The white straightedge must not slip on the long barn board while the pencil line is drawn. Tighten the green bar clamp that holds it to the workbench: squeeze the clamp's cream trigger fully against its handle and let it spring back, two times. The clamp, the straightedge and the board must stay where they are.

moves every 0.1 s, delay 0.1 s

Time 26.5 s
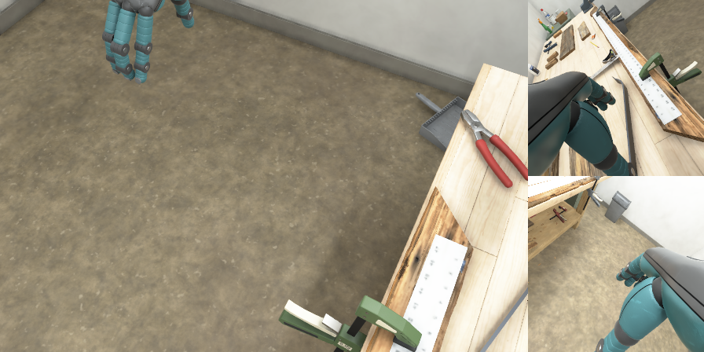C554 R466611386501600501453501412096t515488623i521606624m504606625r487607622e445606481 L595628356500600501547500588096t515512623i521394624m504394625r487393622e686588422

hold
R500503500 L500503500
R500509500e500509500 L500509500e500509500
R500518500e500518500 L500518500e500518500
R500526501e500524500 L500525501e500525500
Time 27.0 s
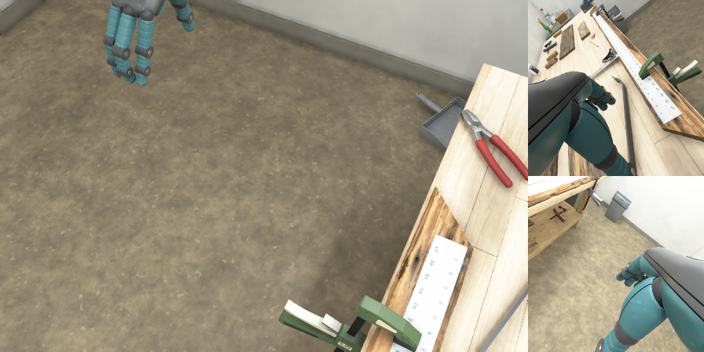C554 R466614386501600501453501412096t515488623i521606624m504606625r487607622e445607481 L595630355500600500547500588096t515512623i521394624m504394625r487393622e686589422

R500528500e499526501 L500528500e501526500
R500526500e499525501 L500526500e500525500
R500523500e500523500 L500524500e500523500
R500518500e501520499 L500518500e500521500
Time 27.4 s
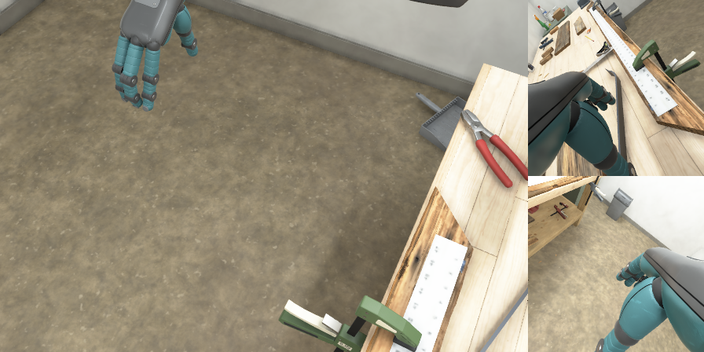C554 R466625386501600501453501412096t515488623i521606624m504606625r487607622e445618481 L595641356500600501547500588096t515512623i521394624m504394625r487393622e686599422

R500511500e501515498 L500511500e499515500
hold
hold
hold
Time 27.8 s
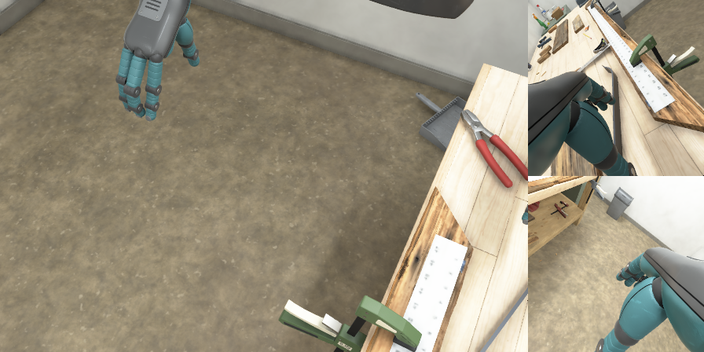C554 R466629386501600501453501412096t515488623i521606624m504606625r487607622e445624480 L595645356500600500547500588096t515512623i521394624m504394625r487393622e686605422

hold
R501502500500501499500
R505509498499504496500
R510517495498507493500
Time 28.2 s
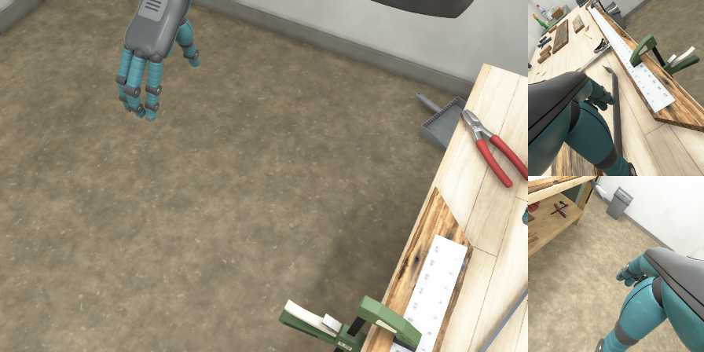C554 R467629386502600501452501412096t515488623i521606624m504606625r487607622e445624480 L595645356500600501547500588096t515512623i521394624m504394625r487393622e686605422

R515525493498510489500
R518529492497512487500
R519531492496514486500
R519530492496514486500
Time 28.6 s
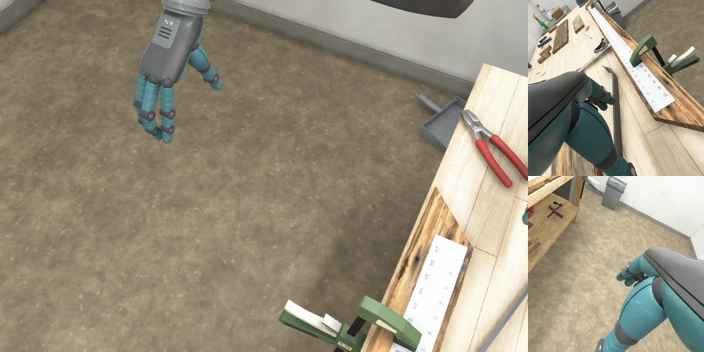C554 R473640383517598496440507421096t515488623i521606624m504606625r487607622e446629479 L595645356500600501547500588096t515512623i521394624m504394625r487393622e686605422

R518530492497514485500
R517529491497514485500
R517528492497514486500
R516528492496513486500
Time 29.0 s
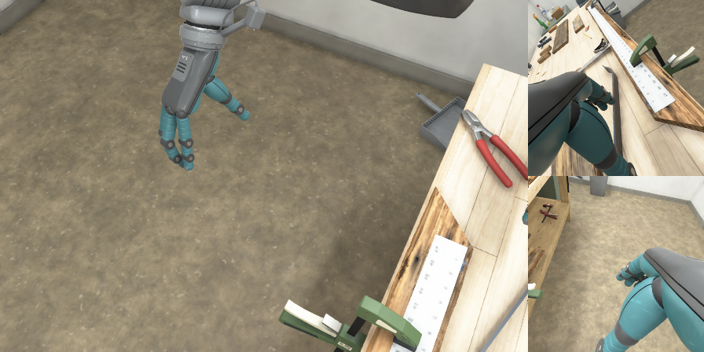C554 R482651379535593486427517434096t515488623i521606624m504606625r487607622e447638479 L595645356500600501547500588096t515512623i521394624m504394625r487393622e686605422

R516528492496513486500
R516527492497514485500
R515525492497514485500
R514525493496514486500
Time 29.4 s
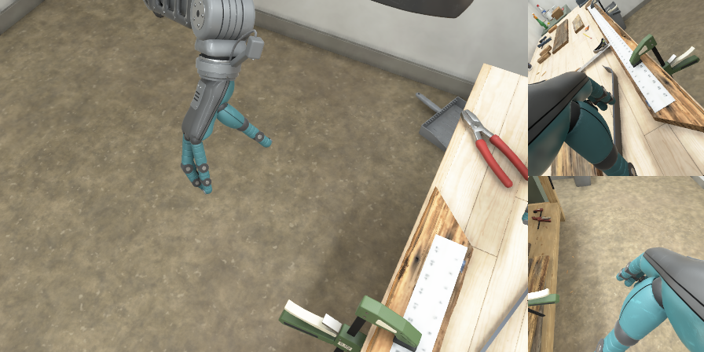C554 R489662376549583473420530448096t515488623i521606624m504606625r487607622e448647479 L595645356500600501547500588096t515512623i521394624m504394625r487393622e686605422

R513524493496514486500e507525502
R514524493497514486500
R514523492497513486500
R513522492496513486500
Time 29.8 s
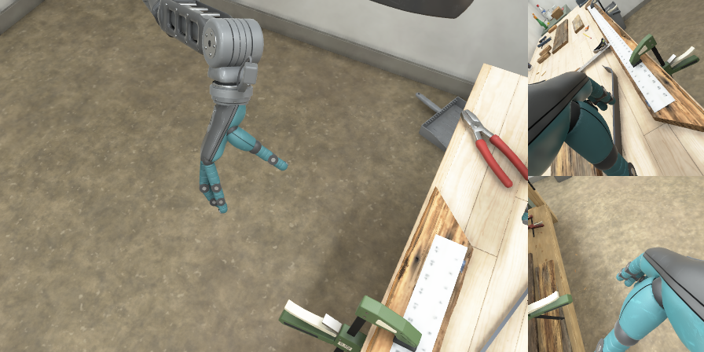C554 R495672372557571459418544463096t515488623i521606624m504606625r487607622e451656479 L595645356500600501547500588096t515512623i521394624m504394625r487393622e686605422

R512522492496514485500
R512522493497514485500
R512521492497514486500
R511520492496514486500
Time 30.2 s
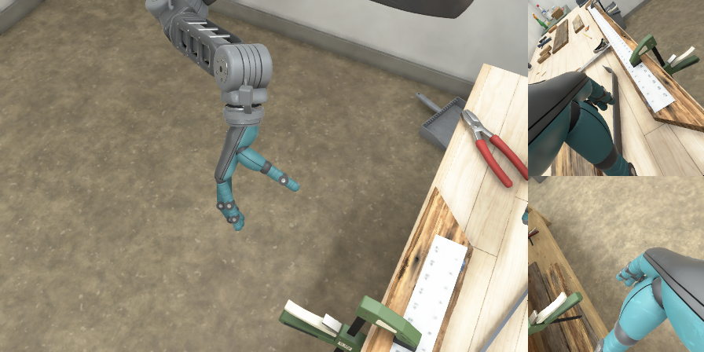C554 R500680368561556444423559476096t515488623i521606624m504606625r487607622e455665480 L595645356500600501547500588096t515512623i521394624m504394625r487393622e686605422

R511519492496514486500
R511519493497514486500
R510518492497514486500
R509517492496514486500
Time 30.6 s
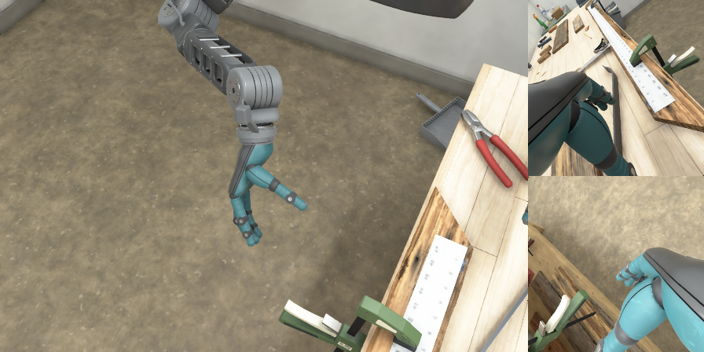C554 R504687365558541429432573487096t515488623i521606624m504606625r487607622e459673481 L595645356500600501547500588096t515512623i521394624m504394625r487393622e686605422

R509516492496514486500
R509516493497514485500
R508515492497514485500
R508514492496514486500e521519503
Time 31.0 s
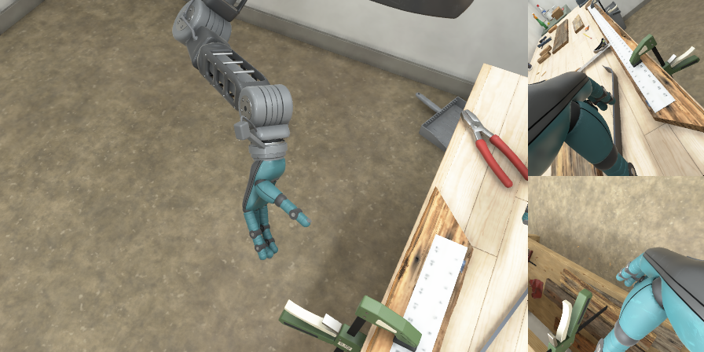C554 R508693361549526417447585496096t515488623i521606624m504606625r487607622e466681482 L595645356500600501547500588096t515512623i521394624m504394625r487393622e686605422

R507513492496514486500e522519502
R508513492497514486500
R507511491497514486500
R506510491496514486500e510505498
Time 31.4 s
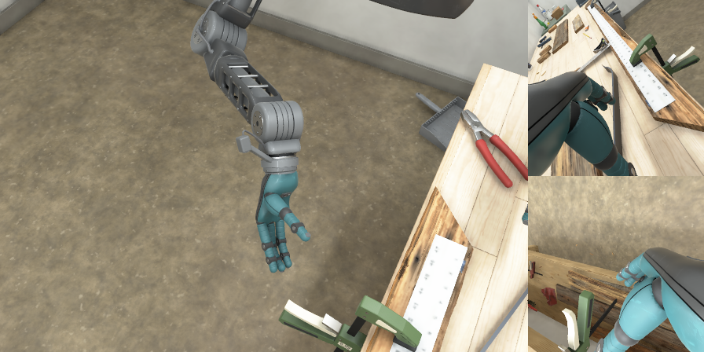C554 R510698357535514407465594500096t515488623i521606624m504606625r487607622e474688483 L595645356500600501547500588096t515512623i521394624m504394625r487393622e686605422

R505510491496514486500e502498497
R504509491497514486500e499495494
R504508491497513485500e501495493
R505508491497513485500e492486489
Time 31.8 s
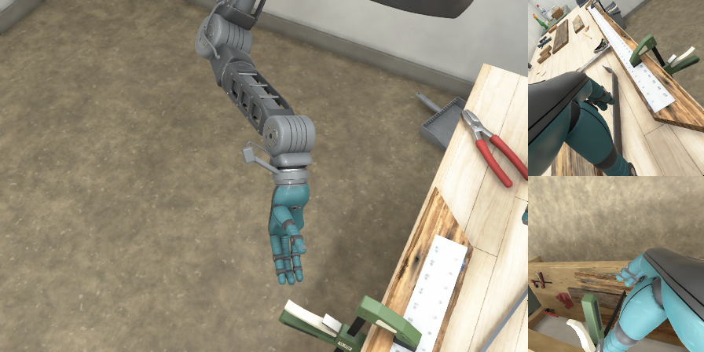C554 R512702353518503402484599500096t515488623i521606624m504606625r487607622e477689481 L595645356500600501547500588096t515512623i521394624m504394625r487393622e686605422

R505506491496514486500e479468481
R502506491497514487500e473454474
R499505492498511488500e478453475
R499504494499508490500e487461480
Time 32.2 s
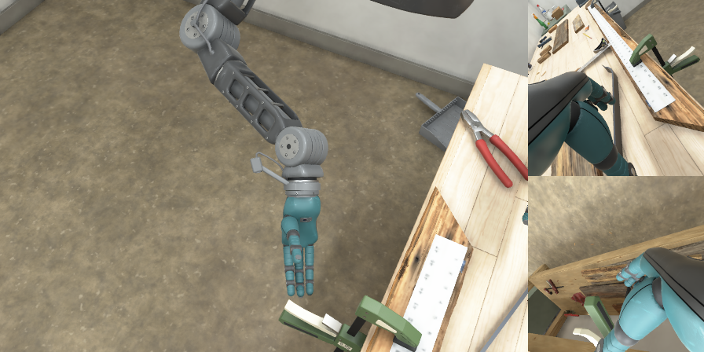C554 R513704349499496400503600496096t515488623i521606624m504606625r487607622e471678474 L595645356500600500547500588096t515512623i521394624m504394625r487393622e686605422

R500502498499505494500e494477488
R501501500500502498500
hold
hold
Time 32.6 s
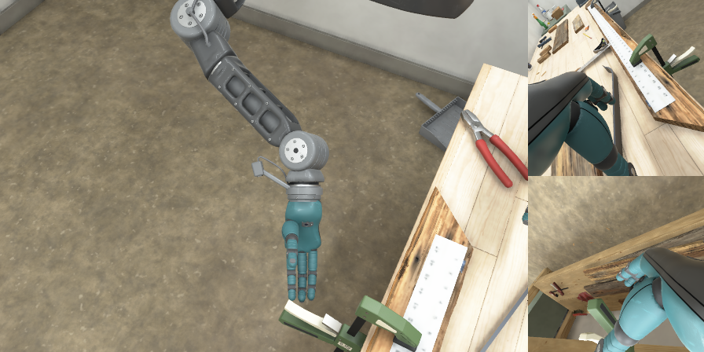C554 R512705348492495400510599495096t515488623i521606624m504606625r487607622e467667469 L595645356500600501547500588096t515512623i521394624m504394625r487393622e686605422

R499499489t500505501i500495501m500495500r500495500
R499499479
R499498471i500493501m500495500r500495500
R498498470t500506500i500494500m500495500r500495500
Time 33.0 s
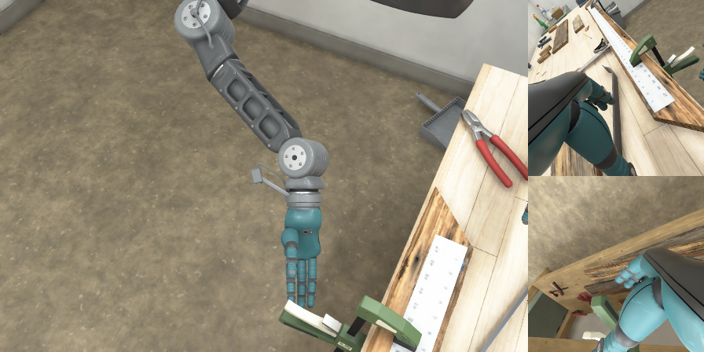C554 R512705343492495400510599495094t515492624i521601625m504602625r488602622e470666466 L595645356500600500547500588096t515512623i521394624m504394625r487393622e686605422

R498498473t500506500i500495500m500495500r500495500
R498499479t500506500i500496500m500495500r500495500
R499499486t500506500i500495500m500495500r500495500
R499500491t500506500i500495500m500495500r500495500
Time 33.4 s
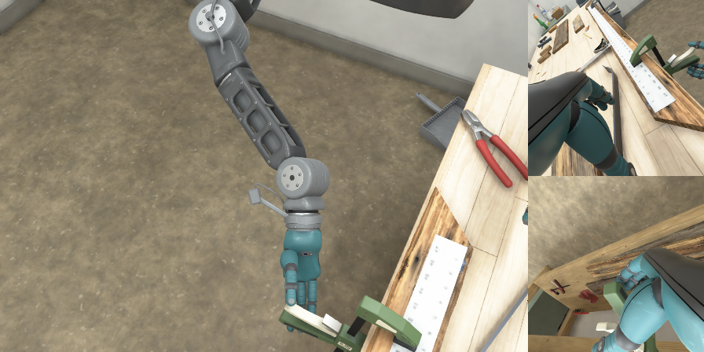C554 R511704332492495400510599495081t515499624i521594625m504596625r488596622e478664460 L595645356500600500547500588096t515512623i521394624m504394625r487393622e686605422

Rt500506500i500496500m500495500r500495500
Rt500506500i500495500m500495500r500495500
Rt500506500i500495500m500495500r500495500
R500500500t500505500i500495500m500495500r500495500
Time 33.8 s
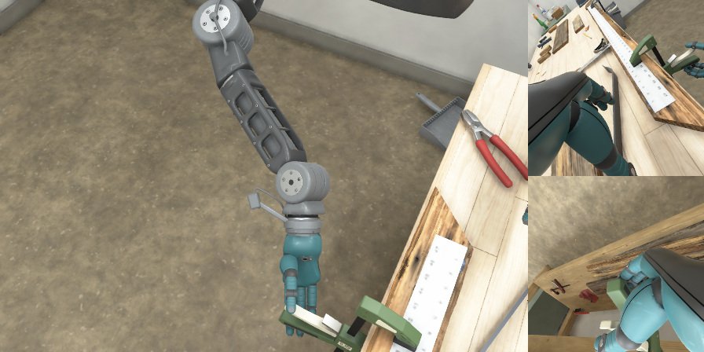C554 R511704331492496400510599495068t515506624i521588625m504590625r488590622e480663459 L595645356500600501547500588096t515512623i521394624m504394625r487393622e686605422

Rt500505500i500495500m500495500r500495500
Rt500505500i500495500m500495500r500495500
Rt500504500i501500500m500495500r500495500
Rt500499500i500501500m500495500r500495500
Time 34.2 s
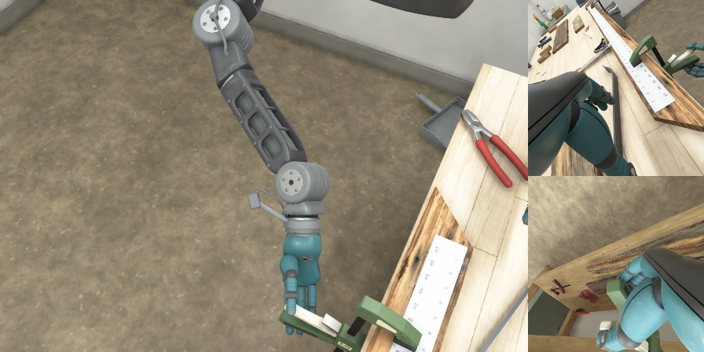C554 R511704331492496400510599495057t515511624i521584625m504584625r488584622e480663459 L595645356500600501547500588096t515512623i521394624m504394625r487393622e686605422

Rt500499500m500495500r500495500
Rt500508500i499495500m500498500
Rt501526496i499485499m500494499r500497500
Rt503541489i499477496m500489497r500494499
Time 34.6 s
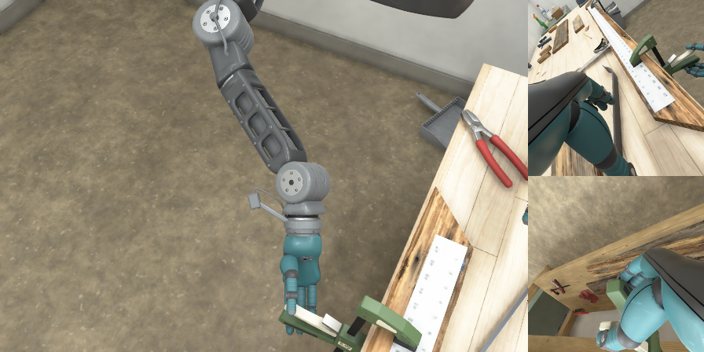C554 R511704331492496400510599495055t515513624i521583625m504582626r488580622e480663459 L595645356500600501547500588096t515512623i521394624m504394625r487393622e686605422

Rt503540487i500475495m500486496r500492499
Rt504540486i500472494m500483496
Rt503536487i500471494m501481496r501491499
Rt503534487m501481496r501491499
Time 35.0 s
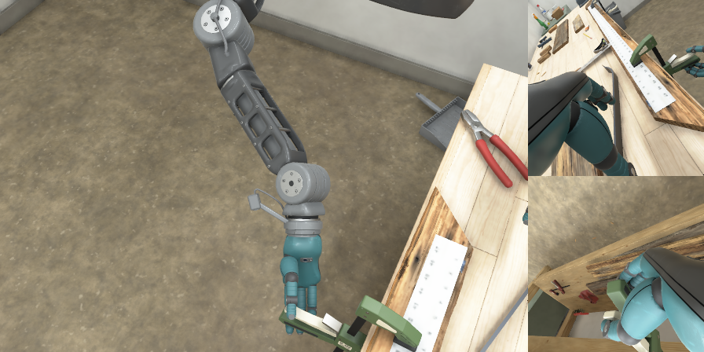C554 R511705330492496400509599495038t516525623i521579625m504579624r487577621e480663458 L595645356500600500547500588096t515512623i521394624m504394625r487393622e686605422

Ri499473493
Rr500492499
hold
hold
R499503502t502533487r501491498
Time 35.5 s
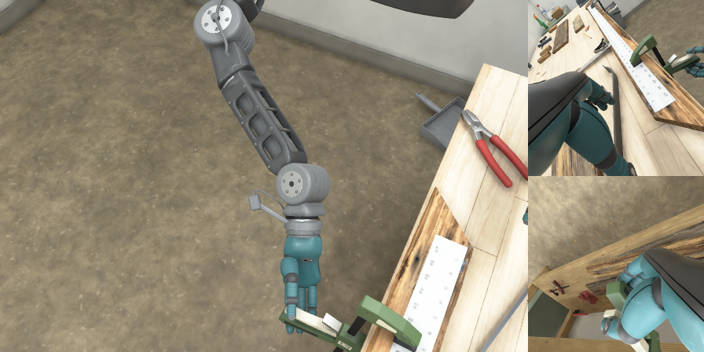C554 R511705331492496400509599495035t516526623i521577625m504577625r487575621e480663458 L595645356500600500547500588096t515512623i521394624m504394625r487393622e686605422

R499510503
R499517504
R499522506t502537485i499475493m500484496r500493499
R499526508t503538484i500480494m500488497
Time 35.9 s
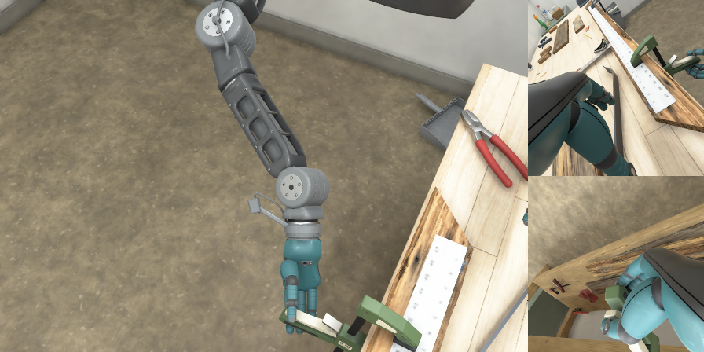C554 R511708330493494400510599494027t516526623i521568624m504568623r488568620e481665459 L595645355500600500547500588096t515512623i521394624m504394625r487393622e686605422

R499529510t503539483i500484495m500493498e503509503
R499530511t505540482i500487495r500498500
R498530512t505543482
Rr500498500
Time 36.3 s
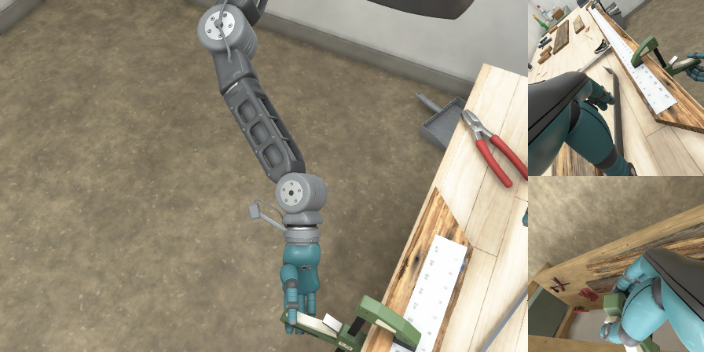C554 R511711330493493401510599492026t514518624i521558622m504560621r488564620e482667459 L594645355499600500547500588096t515512623i521394624m504394625r487393622e686605422

R499524512i500492497r500498500
Rt507550481
Rr500500501
R499520511t504539489i500495498r500502501
R498513510t501514498i500498499r500501500
